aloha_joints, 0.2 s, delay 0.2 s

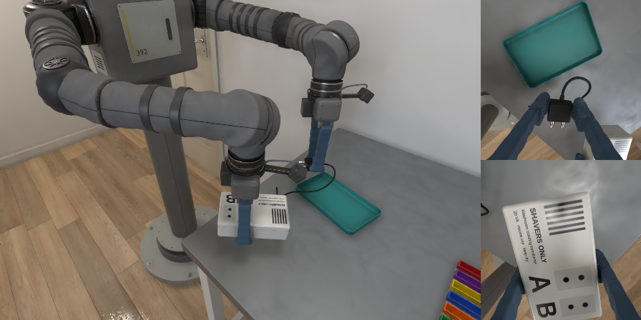R joints 80 16 -82 52 -131 110 -46, 663 -135 87, -9 5 -99, 71 -70 -10, 89. L joints 83 14 -79 57 -134 105 54, 690 75 147, 9 -9 -99, 69 -71 13, 34. Camera 934 -385 511, -60 54 -59, 67 74 -2
[1.443, 0.240, -1.371, 1.002, -2.347, 1.836, 0.938, 0.27, 1.389, 0.281, -1.433, 0.903, -2.291, 1.918, -0.799, 0.72]

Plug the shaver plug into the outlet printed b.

[1.488, 0.312, -1.361, 1.312, -2.353, 1.791, 0.861, 0.20, 1.424, 0.277, -1.412, 0.859, -2.272, 2.034, -0.577, 0.64]
